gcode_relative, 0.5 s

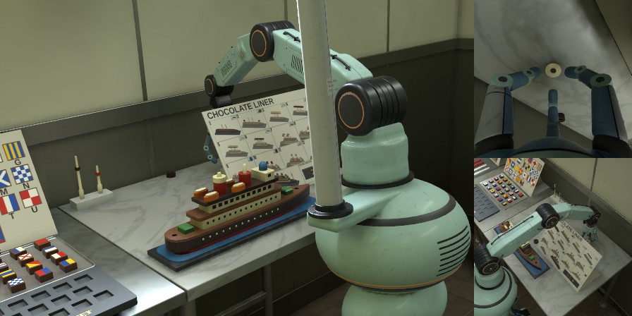R 652 -86 869, 2 0 -100, -27 96 -1, 44, tips 0 -30 146, 26 15 147, -25 15 147. Base. Camera -777 988 1430, 75 -59 -30, -63 -77 -6

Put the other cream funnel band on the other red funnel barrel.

G91 G1 X-0.8 Y0.4 Z-0.6 A0.2 B0.6 C-0.1 S45.7
